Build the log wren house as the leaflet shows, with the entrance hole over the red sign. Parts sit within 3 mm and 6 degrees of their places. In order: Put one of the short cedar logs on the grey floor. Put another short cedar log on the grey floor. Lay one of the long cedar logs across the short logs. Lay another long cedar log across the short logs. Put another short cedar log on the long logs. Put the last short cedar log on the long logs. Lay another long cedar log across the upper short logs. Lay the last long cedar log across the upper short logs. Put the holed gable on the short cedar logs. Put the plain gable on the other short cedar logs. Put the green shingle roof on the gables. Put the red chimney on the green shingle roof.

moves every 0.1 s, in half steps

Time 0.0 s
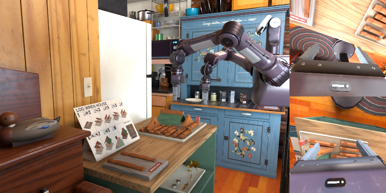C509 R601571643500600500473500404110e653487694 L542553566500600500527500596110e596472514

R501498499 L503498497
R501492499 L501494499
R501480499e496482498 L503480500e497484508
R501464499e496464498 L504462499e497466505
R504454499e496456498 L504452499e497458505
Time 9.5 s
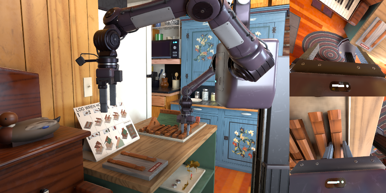C509 R565623628500600500586500450026e623506631 L471540436500600500507500600110e542461412

R500466494
R491448478
R480438459
R464446435
R454460415
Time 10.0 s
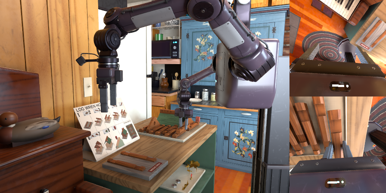C509 R559610617499600500586501450026e625505631 L471540436500600500507500600110e542461412

R449472406 L500500497
R448482405
R449488403
R449492403
R449494403499498499500
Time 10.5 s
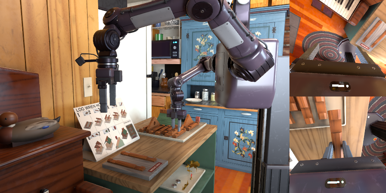C509 R544607592500600501587501450026e600506634 L471540436500600500507500600110e542461412

R448494402e368502483
R448492402e371498472
R448492405e377502457
R449494403e383502449
R451494402e389502438
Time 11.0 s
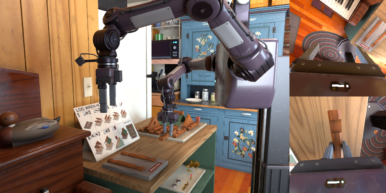C509 R529605565501600500587500450026e565507625 L471540435500600500507500600110e543461411

R449492403
R448492405
R449494406
R449494406499498501500
R448494405
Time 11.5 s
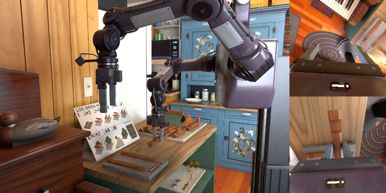C509 R514604539500600500587500451026e542509605 L471540435500600500507500600110e543461411

R449496403e439490404
R451504405e445482396
R450512411e458496398
R455526419
R464538435
